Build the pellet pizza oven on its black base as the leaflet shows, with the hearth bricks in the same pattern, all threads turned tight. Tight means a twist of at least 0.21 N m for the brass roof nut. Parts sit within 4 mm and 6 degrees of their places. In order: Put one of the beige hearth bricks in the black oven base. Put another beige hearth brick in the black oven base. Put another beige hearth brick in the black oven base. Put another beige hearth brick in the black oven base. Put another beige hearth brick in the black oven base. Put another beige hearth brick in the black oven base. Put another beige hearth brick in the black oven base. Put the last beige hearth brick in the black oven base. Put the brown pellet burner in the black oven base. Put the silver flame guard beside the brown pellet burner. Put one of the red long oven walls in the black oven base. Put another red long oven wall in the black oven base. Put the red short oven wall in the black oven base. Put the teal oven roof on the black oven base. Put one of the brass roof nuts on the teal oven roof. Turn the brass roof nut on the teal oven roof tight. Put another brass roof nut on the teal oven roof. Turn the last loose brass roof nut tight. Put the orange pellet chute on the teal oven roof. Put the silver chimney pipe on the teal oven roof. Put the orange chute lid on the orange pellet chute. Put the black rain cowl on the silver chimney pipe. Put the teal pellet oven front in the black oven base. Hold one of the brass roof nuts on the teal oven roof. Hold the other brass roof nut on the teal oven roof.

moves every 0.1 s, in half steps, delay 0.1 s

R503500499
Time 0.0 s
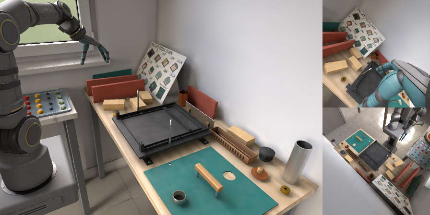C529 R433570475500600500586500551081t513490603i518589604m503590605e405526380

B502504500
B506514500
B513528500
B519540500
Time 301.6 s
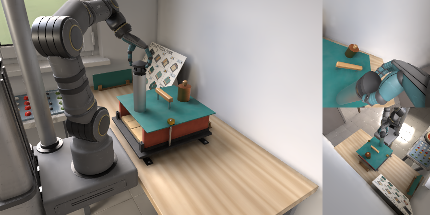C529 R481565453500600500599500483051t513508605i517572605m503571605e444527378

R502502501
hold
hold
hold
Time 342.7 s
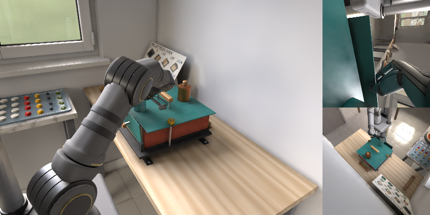C529 R468610445464573558415499448000t512532604i517543605m504544604e485546363

R505506502500498500500
hold
hold
hold
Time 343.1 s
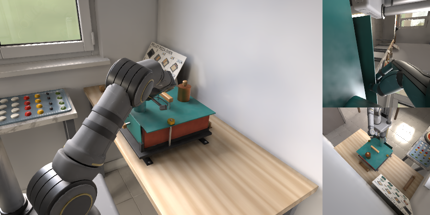C529 R468611445464574557415499447000t512532604i517543605m504544604e486547364

hold
R503500499
R503504499
R503506499
R503506499
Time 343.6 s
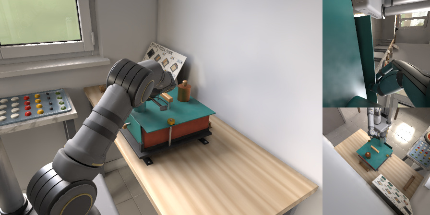C529 R468611445464573557415499447000t512532604i517543605m504544604e486548364

R503504499
hold
hold
hold
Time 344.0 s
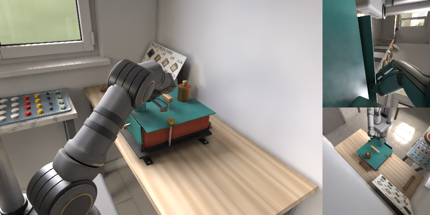C529 R469612445464573557415499447000t513532604i517543605m504544604e486548364

R501498498t501509497i500493497
Rt500503499i500497499m500499500
Rt500499500i500501500m500501500
R501498498t500499500m500502500
Rt500498500i500502500m500502500
Rt500497500i500505500m500504500
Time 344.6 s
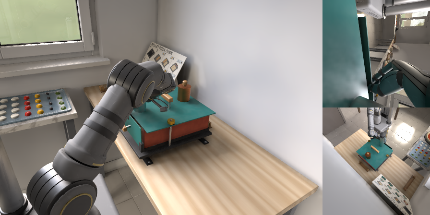C529 R468612445464573557415499447001t513531604i517544606m504545604e486548364

Ri500507500m500505501
Rt500498500
Rt500498500
Rt500498500
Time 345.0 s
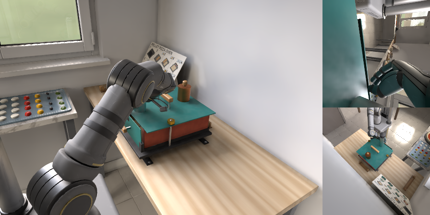C529 R468612445464573557415499447008t512529604i517550605m504550605e486548364

Rt500498500
R499494497t500497501
R497488497
R495478496
R493472495t501500500
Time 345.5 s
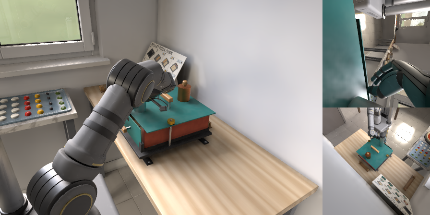C529 R468611445464574557415499447012t512526605i517551605m504551605e486547364

R494470493m500501500
R494472493500498500500i501501500
Rt500501500
R499488497
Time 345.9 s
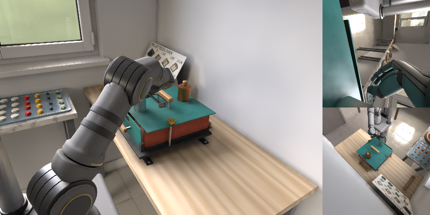C529 R467607444464574557415500447012t513527605i518552605m504552605e485545362

hold
hold
hold
R509482489493516497500t500497500i500502500m500503500
R520466474484532491500t500492500i500508500m500508500
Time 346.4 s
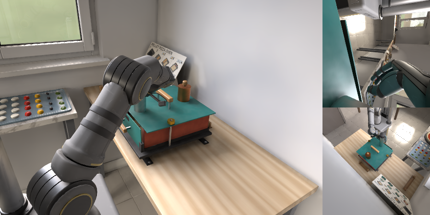C529 R467606444463574557416500446012t513527605i518552605m504552605e484545362

R538460453473550488500t500487500i500513500m500513500
R555468435464562486500t500488500i500512500m500512500
R571480429459570488500
R580488428458574492500
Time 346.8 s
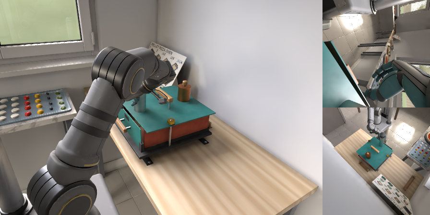C529 R473601437483583553404499470037t513515605i518565606m504565605e479536352

R593492438456574496500t500498500
R600496452456574500500
R609496472456574507500
R614498489457574509500
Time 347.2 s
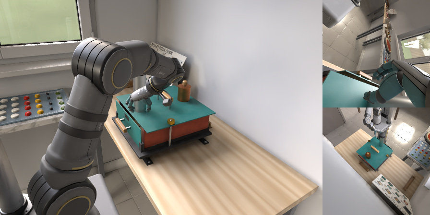C529 R486601428502593537400499506041t513512605i518566605m504567605e476533347

R615500503457572514500
R612504510460570515500
R595510512467562516500
R575516509474550515500
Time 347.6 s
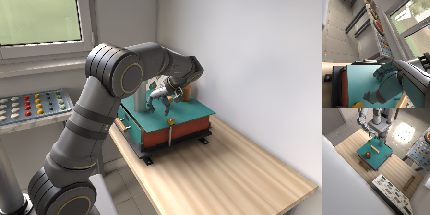C529 R506601427505599510412500548042t513512605i518566605m504567605e484538352

R548514506484534511500
hold
hold
hold
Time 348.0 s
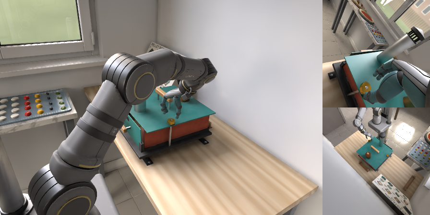C529 R514603428500600500423500564042t513512605i518566605m504567605e487541355

hold
R501510498t500503500i500497500m500498500
R501520498t500505500m500499500
R501530498t501514498i499491499m500496500
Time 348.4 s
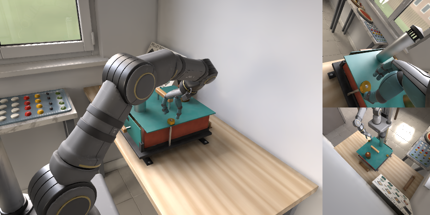C529 R514604428500600500423500564039t513513605i518565606m504566605e487541355

R501534498t500503499i500498499m500499500
R501534498t500497500i500501500m500499500
R501530498
R501520498
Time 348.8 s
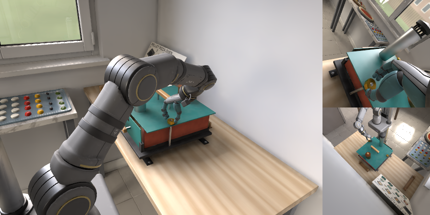C529 R514609428500600500423500564033t513518604i518562605m504564605e488542355

hold
hold
Rt500503500i500497500m500498500
Rt500505500i500495500m500495500
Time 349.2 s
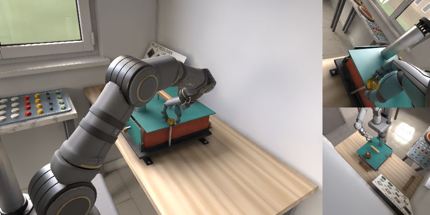C529 R514611428500600500423500564036t513515604i518563605m504564605e488543356

Rt500505500i500495500
Rt500505500i500495500m500495500
Rt500504500i500495500m500495500
Rt500499500i500499500m500495500
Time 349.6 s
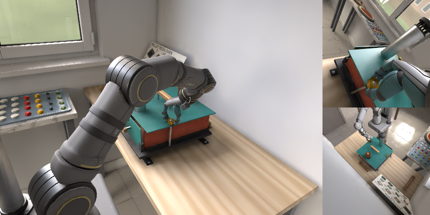C529 R514611428500600500423500564026t513520605i518558606m504558605e488543356

R500500500m500495500
Rt500507499i500495499m500499500
Rt501519495i499488497m500497498
Rt502523493i499486496m500496498
R501500498500504500500m500495498
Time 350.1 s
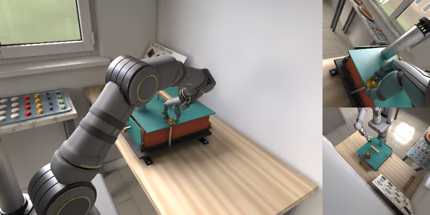C529 R514611428500600500423500564022t513521604i518556605m504556605e488543356

R500498500500520500500i499486496m500494498
R500498500500542500500t502524492i499484494m500493497
R502498501500558500500t502526491i499482494m500492497e462466477
R503498499500564500500t502523492i500485495m500493497
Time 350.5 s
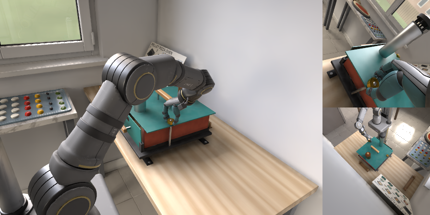C529 R513611428500600500431500573021t513522604i517555605m503555605e487541354

R504498500500550500500t503526490i500484494m500492497
Rt505528489i499484494m501491497
Rt507528489m501490496
Rm500489496
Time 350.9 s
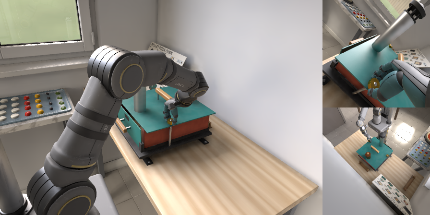C529 R513611428499600500451500587020t509523604i519554605m504557605e482537351

hold
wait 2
R505498502501520498500t509528489
R505498502501536498500
R506498501501538498500
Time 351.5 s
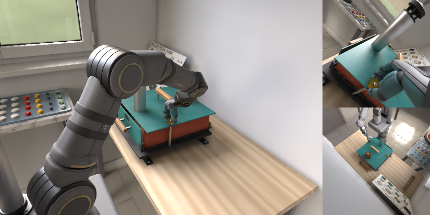C529 R513611428500600500455500589020t510522604i518554605m503557605e480535350

R508498501
Rt510528489
hold
hold
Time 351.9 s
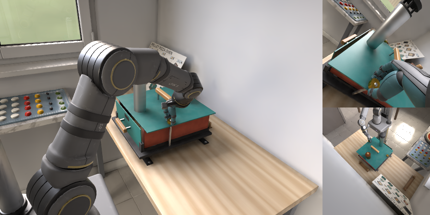C529 R513611428500600500467500594020t509522604i519553605m503557605e478534349

hold
Rt509522493i498488496m501491497
Rt503508499i499496499m500497499
Rt500499500i500501500m500501500
Rt500499500i500501500m500501500
Rt500499500i500502500m500502500
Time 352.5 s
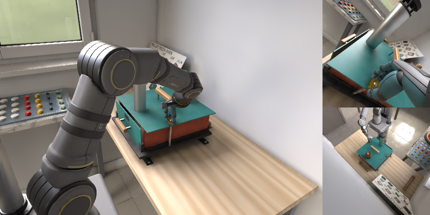C529 R513611428500600500468500595023t509521604i519555605m502558605e478534349

Rt500498500m500503500
Rt501494500i499504500m500506500
Rt502493500i499508500m500506500
Rt502495500i498508500m501504500
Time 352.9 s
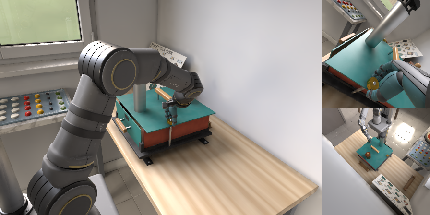C529 R514611428500600500468500595034t510516605i519561606m503563605e478534349

Rt502498500i499504500m501501500
hold
Rt501500500
R501496498
R501480498
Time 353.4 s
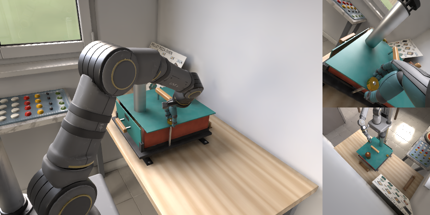C529 R514611428500600500468500595038t512514604i518565606m503565606e478534349

R500458500500502500500
R500430500500514500500
R499408502500528500500t501498500i500502500m500502500
R497386507500542500500
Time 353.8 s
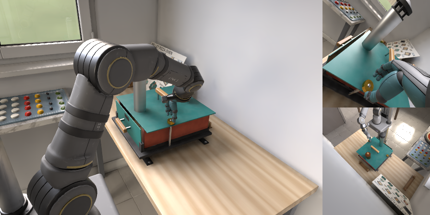C529 R513602428500600500474500597039t512513604i518565606m503565606e475532346

R494372513502552501500
R488364523502556501500
R481364533502558501500
R472370549500558500500
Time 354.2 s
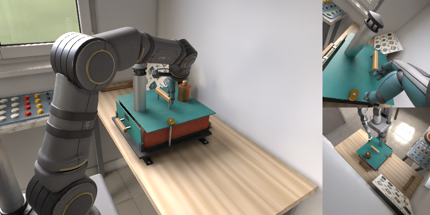C529 R512585431500600500498500600042t513512604i518567606m503567606e470529343

R466380562500560500500
R461392574500558500500
R457408582502556501500
R460430576502548501500
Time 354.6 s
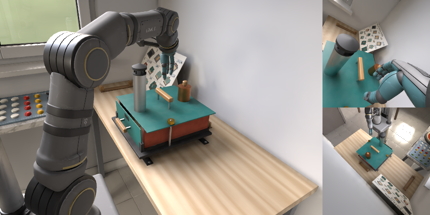C529 R506564442500600499532501595042t513512604i518567606m503567606e466530347

R465452565502540501500
R476472544502526501500
hold
hold
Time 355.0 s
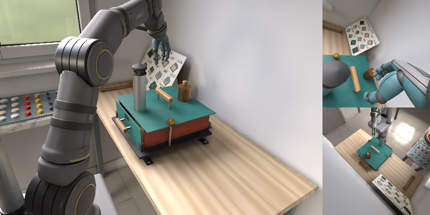C529 R501558451500600500549500587042t513512604i518567606m503567606e466534355

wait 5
R503500497
hold
hold
hold
B500501500
B500508500
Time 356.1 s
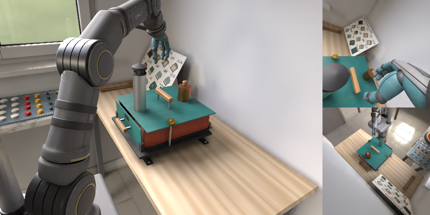C529 R501558451500600500549500587042t513512604i518567606m503567606e466534355

B500520500
B500535499
B500548499
B500557499
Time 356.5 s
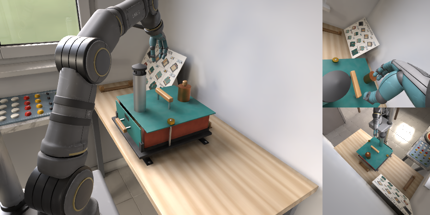C529 R496558459500600500549500587042t513512604i518567606m503567606e459534366

B500562499
B500562498
B499559498
B499551499
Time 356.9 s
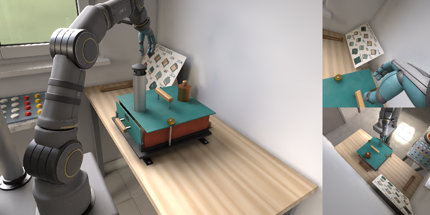C529 R484559481500600500549500587042t513512604i518567606m503567606e447534388

B500540499
B500526499
B500511500
R504498495
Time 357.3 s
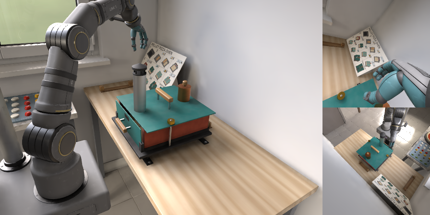C529 R477559494500600500550500587042t513512604i518567606m503567606e441534398

hold
hold
hold
hold
